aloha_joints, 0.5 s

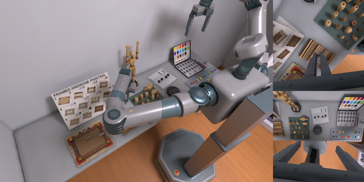R joints 139 18 -93 93 -43 99 -102, 442 -22 601, 0 0 -100, 0 -100 0, 128. L joints 100 86 -105 125 88 -85 4, 420 479 187, 0 -1 -100, -57 -82 0, 11. Torso joints 687. Base. Camera -229 780 1132, 56 -33 -76, -46 -89 5
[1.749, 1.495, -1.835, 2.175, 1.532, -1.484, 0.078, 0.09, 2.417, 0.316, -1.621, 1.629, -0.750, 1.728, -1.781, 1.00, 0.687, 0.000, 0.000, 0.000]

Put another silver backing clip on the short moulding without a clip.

[1.745, 1.717, -1.788, 1.955, 1.526, -1.533, -0.629, 0.00, 2.416, 0.316, -1.622, 1.629, -0.751, 1.728, -1.782, 1.00, 0.688, 0.000, 0.000, 0.000]
